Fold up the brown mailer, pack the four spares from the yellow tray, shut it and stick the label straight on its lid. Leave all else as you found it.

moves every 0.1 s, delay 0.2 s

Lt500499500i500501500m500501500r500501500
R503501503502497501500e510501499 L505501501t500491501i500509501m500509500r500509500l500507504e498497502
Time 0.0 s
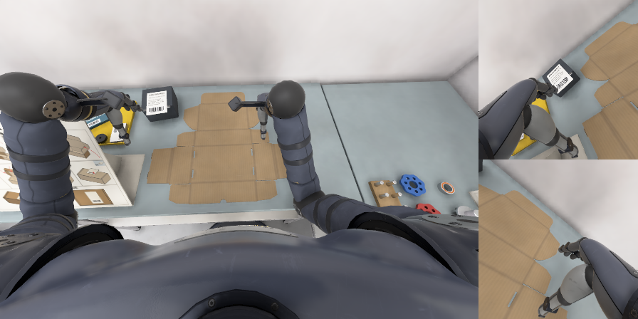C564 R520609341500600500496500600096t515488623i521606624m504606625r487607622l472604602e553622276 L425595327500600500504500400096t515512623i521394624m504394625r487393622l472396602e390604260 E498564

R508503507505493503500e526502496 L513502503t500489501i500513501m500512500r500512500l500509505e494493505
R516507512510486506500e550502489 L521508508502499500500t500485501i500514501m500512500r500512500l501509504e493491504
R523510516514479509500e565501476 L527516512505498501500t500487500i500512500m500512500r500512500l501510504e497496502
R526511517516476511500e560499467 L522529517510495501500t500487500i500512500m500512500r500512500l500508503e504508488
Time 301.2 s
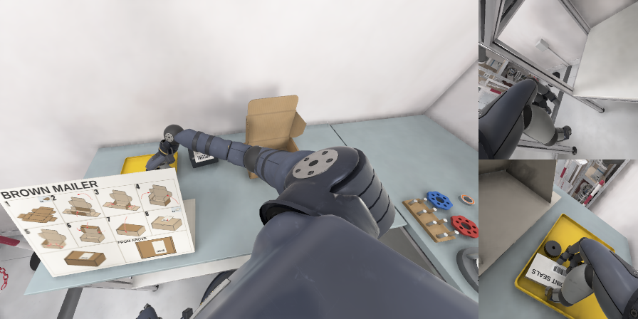C550 R421646346504599487403500476028t515516624i514574625m507544569r490540561l479540555e517604338 L421713236476597498576517437027t515483625i515425625m506457575r490459566l478461560e465624156 E450551

R500477500m500500497r500501497l500501498
R500484499
R500492500m500500497r500501498l500501498
R500497500
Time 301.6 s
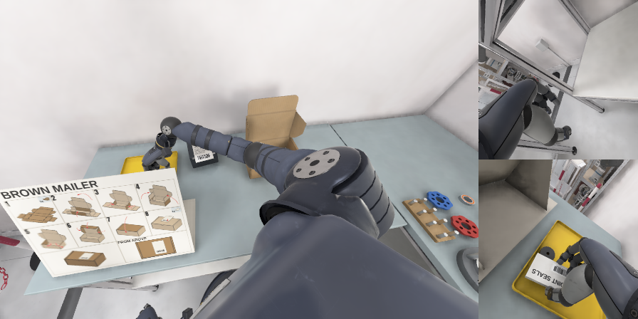C550 R421637346504599487403500476028t515516624i514575625m507544566r490541558l479541553e517602341 L421713236476597498576517437027t515483625i515425625m506457575r490459566l478461560e465624156 E450551

R500499500
Rm500501499r499501499l500501499
R501499500499501500500
R507497500497505499500
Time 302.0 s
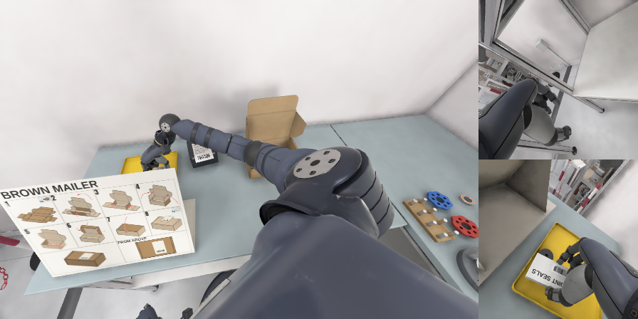C550 R421636346504599486403500476028t515516624i514575625m507544563r490542556l478541551e517601341 L421713236476597498576517437027t515483625i515425625m506457575r490459566l478461560e465624156 E450551

R515493500495512498500
R527487501492521497500
R536483501489529496500
R541481501488533495500
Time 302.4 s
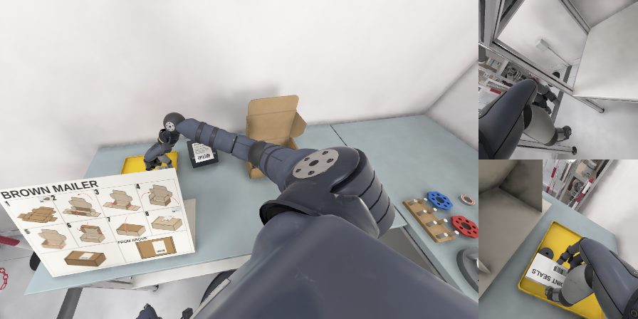C550 R430632346502597476400502500029t515516624i514575625m507545563r490542556l478542551e525603341 L421713236476597498576517437027t515483625i515425625m506457575r490459566l478461560e465624156 E450551

R542482501487533495500
R545484501488530495500
R550487500490526495500
R558492500493521496500
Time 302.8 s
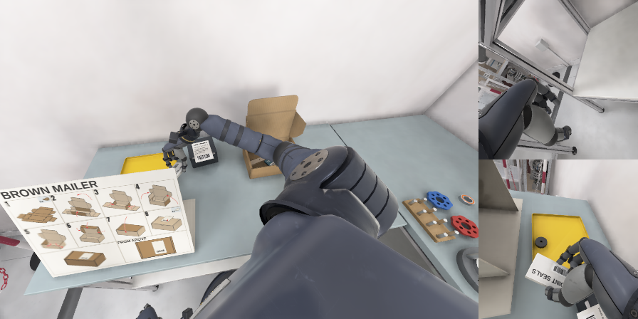C550 R446625346494592461409511541029t515516624i514575625m507545563r490542556l478542551e546602341 L421713236476597498576517437027t515483625i515425625m506457575r490459566l478461560e465624156 E450551

R563496501496517497500
R562497501497514497500e563475483
R558497500497511497500e549495469
R557498500498511497500e538513455
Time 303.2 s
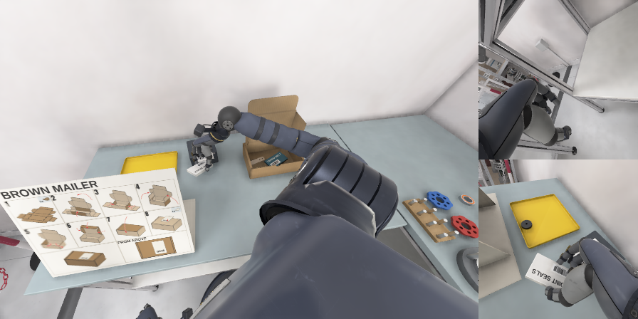C550 R472622346486589457425519563029t515516624i514575625m507545563r490542556l478542551e574593336 L421713236476597498576517437027t515483625i515425625m506457575r490459566l478461560e464624156 E450551

R560499501498512496500e535514449
R563500504500509496500e533507449
R564500509504505497500
R563501512506503497500
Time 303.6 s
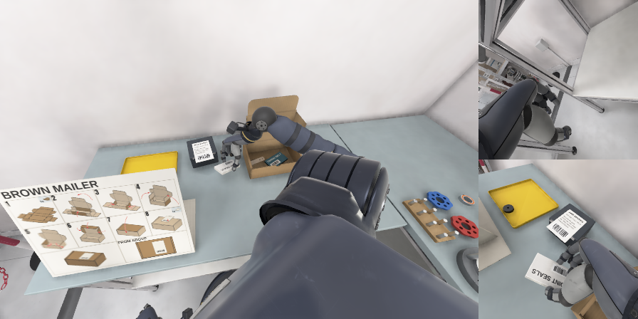C550 R499621347483590459437522575029t515516624i514575625m507545563r490542556l478542551e591598314 L421713236476597498576517437027t515483625i515425625m506457575r490459566l478461560e465624156 E450551

R562501513508501497500t500522496i504477494r500501500
R562501514509500497500
R561502514508500497500
R553505519509500498500
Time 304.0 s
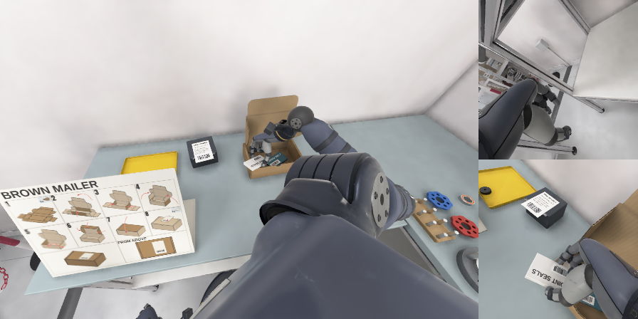C550 R526621353485594471440515579029t514516624i516574626m507545563r490543556l478542551e599598293 L421713236476597498576517437027t515483625i515425625m506457575r490459566l478461560e465624156 E450551

R540510527510500498500
R525517534510501498500
R511523538510501499500
R503530531508501499500t503523495
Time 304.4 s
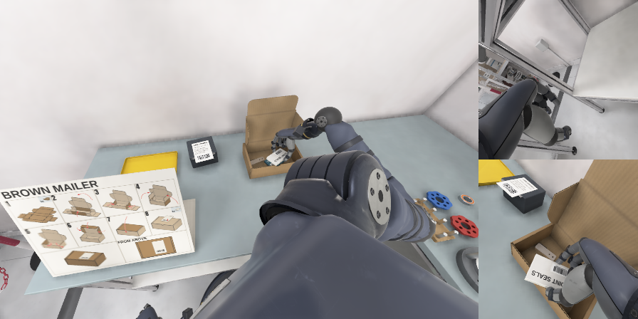C550 R544625365487598484441505581029t513516624i516574625m507545563r490543556l478542551e600599286 L421713236476597498576517437027t515483625i515425625m506457575r490459566l478461560e464624157 E450551

R500537519505501499500
R500536509
R500528504
R499518501501500500500
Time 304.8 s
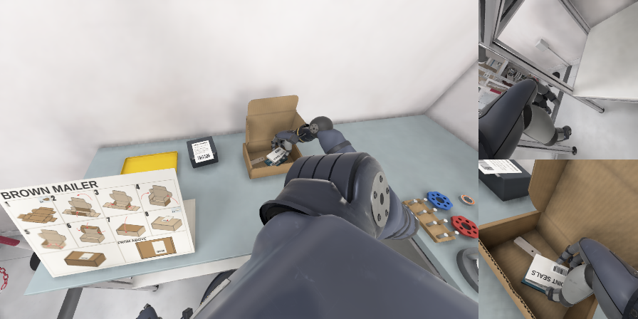C550 R545639375488599492442500581029t514516624i516574625m507545563r490543556l478542551e596603288 L421713236476597498576517437027t515483625i515425625m506457575r490459566l478461560e465624156 E450551

R499510500
Rt503522496
hold
R500500500
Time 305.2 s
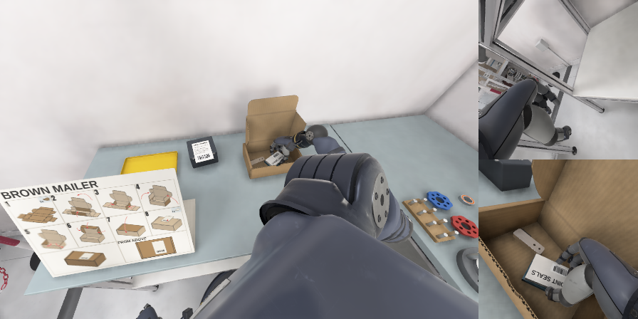C550 R545645375488599493442499581029t514516624i516574625m507545563r490543556l478542551e595605287 L421713236476597498576517437027t515483625i515425625m506457575r490459566l478461560e465624156 E450551

hold
Ri501479495
Rt501511499i500490498
Rt500499500i501500500
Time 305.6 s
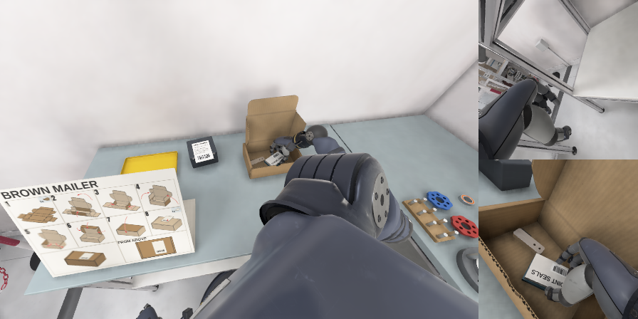C550 R545645375488599493442499581029t515516624i516574625m507545563r490543556l478542551e594605287 L421713236476597498576517437027t515483625i515425625m506457575r490459566l478461560e465624156 E450551

Rt500498500i502502500
Rt500498500i501503500
Rt500497500i500503500
Rt500494500i500507500m500499503r500499502l500499502
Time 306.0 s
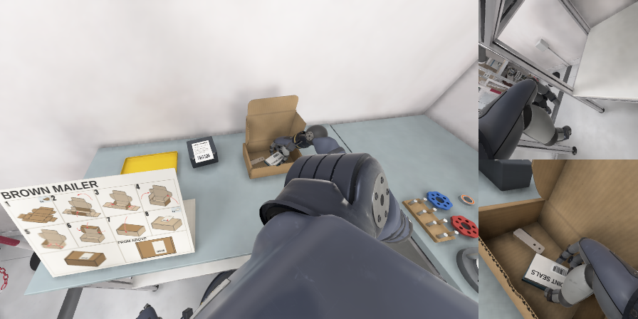C550 R545645375488599493442499581033t515513624i516577625m507545563r490543556l478542551e594605287 L421713236476597498576517437027t515483625i515425625m506457575r490459566l478461560e465624156 E450551

Rt500496500i499506500m500499507r500497504l501498503
Rt500499500m500498507r500498506l501498506
Rm500500506r500499503l500500504
Rm500500505r500500502l500500503
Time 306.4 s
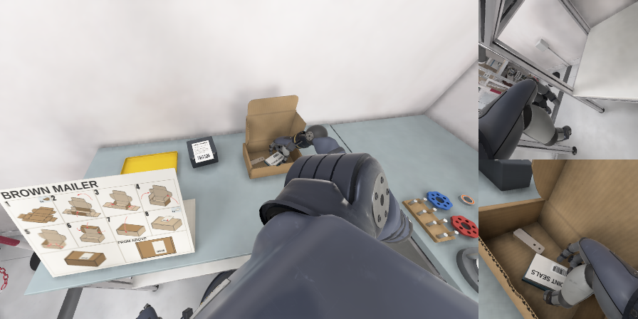C550 R545645375488599493442499581040t515509625i515583625m507543569r490540560l479540554e594605287 L421713236476597498576517437027t515483625i515425625m506457575r490459566l478461560e465624156 E450551

Rr500500502l500500502
hold
R500497500r500500502
R500493500r500500502l501500501
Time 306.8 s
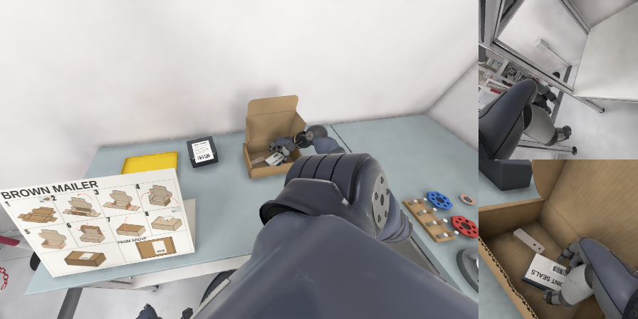C550 R545645375488599493442499581039t515510625i515583625m507543574r490540563l478540558e594605287 L421713236476597498576517437027t515483625i515425625m506457575r490459566l478461560e465624156 E450551

R500482499r500500502
R500469497r500500502
R500463490499500500500l500499501
R500464481496500500500
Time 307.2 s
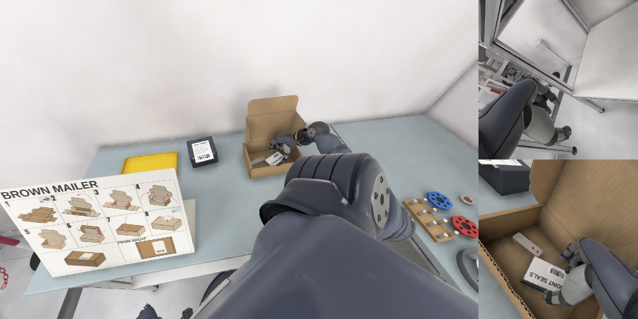C550 R545637375488599493442499582039t515510625i515584625m507543574r490540565l479540559e596603288 L421713236476597498576517437027t515483625i515425625m506457575r490459566l478461560e465624156 E450551

R495470471492499501500
R487478462489498501500
R473487464488499501500
R456494473488499502500
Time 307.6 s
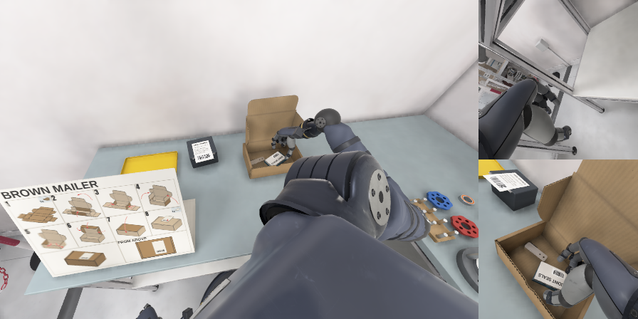C550 R541623360487597481441508580039t515510625i515584625m507543574r490540566l478539560e600599286 L421713236476597498576517437027t515483625i515425625m506457575r490459566l478461560e464624157 E450551

R443498482489499502500
R438499486490499502500i500499500
R437500487491499502500t500503500i500497500
R437500487491499503500t500510499i500490499m500500498r500500498l500501498
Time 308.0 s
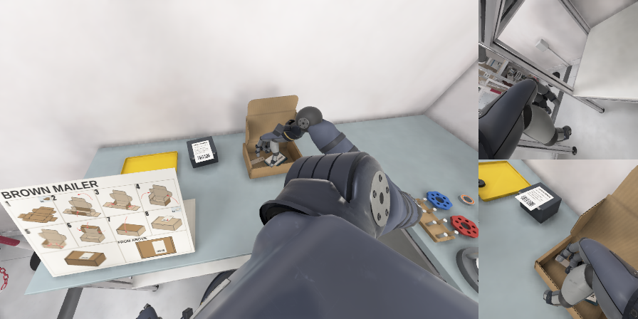C550 R519622352485593467440518578039t515510625i515583625m507543574r490540566l479539560e597598298 L421713236476597498576517437027t515483625i515425625m506457575r490459566l478461560e465624156 E450551

R436499490494497503500t500504500i500495500m499500500r500500499l501500500
R435498494498493503500t500499500i500502500m500500501r500500501
R436498497500490503500r500500501l500500501
R438499499501488504500
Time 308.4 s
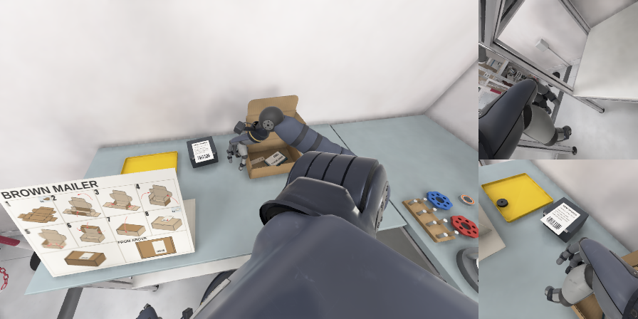C550 R487621346486589457433523570033t515514624i515579625m506543574r490540566l479539559e586596322 L421713236476597498576517437027t515483625i515425625m506457575r490459566l478461560e465624156 E450551

R438499500502488504500e446513531
R436498499503488504500t500499500i500501500e437521521
R434499498503485504500e433520515
R434503497504482505500
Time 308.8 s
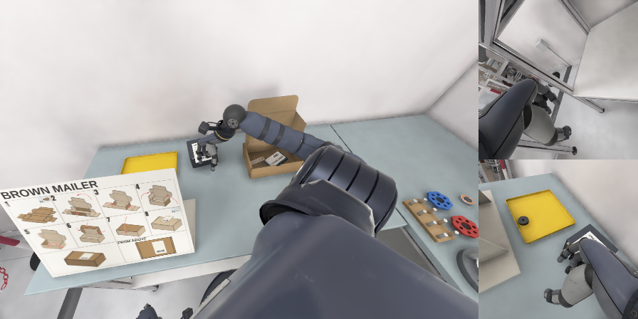C550 R460621346490590457420518557036t515512624i515582625m507543574r490540566l478539560e563600337 L421713236476597498576517437027t515483625i515425625m506457575r490459566l478461560e465624156 E450551

R437508496505479506500
R440513495505475506500
R441516494506472506500
R441517493507470507500
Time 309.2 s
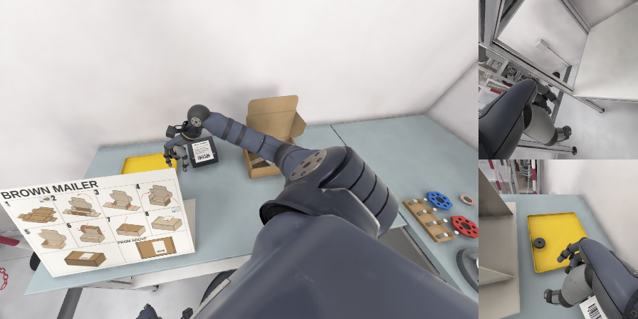C550 R434625345499592461404510527037t515511624i515582625m507543574r490540566l478539560e535604341 L421713236476597498576517437027t515483625i515425625m506457575r490459566l478461560e465624156 E450551

R445516493506472506500
R452514494505476506500
R465510495504482505500
R481505497503490503500
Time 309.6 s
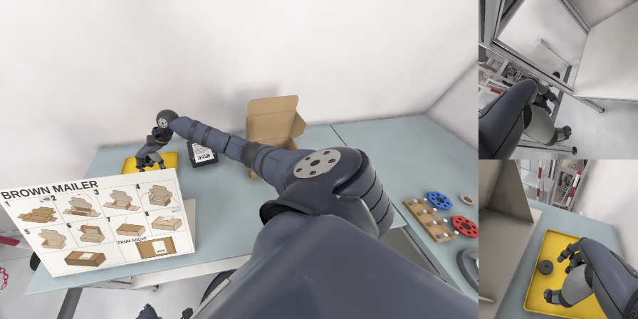C550 R414632343505595468400503492037t515511624i515582625m507543574r490540566l478539560e510601339 L421713236476597498576517437027t515483625i515425625m506457575r490459566l478461560e465624156 E450551

R493502499
hold
hold
hold
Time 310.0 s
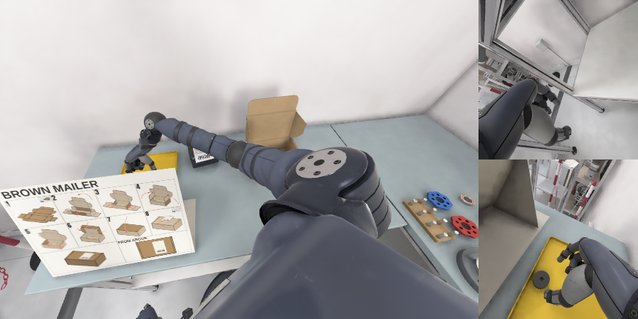C550 R409633342506595471401501483037t515511624i515582625m507543574r490540566l478539560e503599338 L421713236476597498576517437027t515483625i515425625m506457575r490459566l478461560e465624156 E450551

R500508497
R501516494
R501521492
R501524492
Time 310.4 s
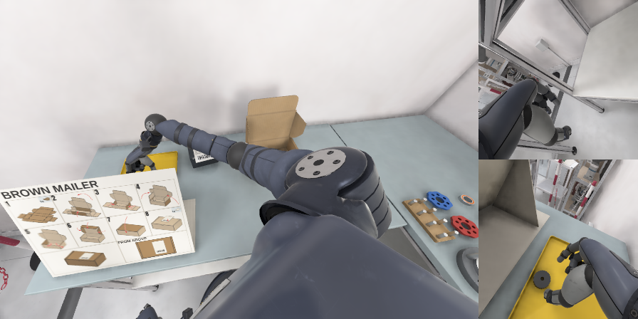C550 R409637341506596471401501483037t515511624i515582625m507543574r490540566l478539560e504601336 L421713236476597498576517437027t515483625i515425625m506457575r490459566l478461560e465624156 E450551

R501522493
R501518494
R501512496
R501507498
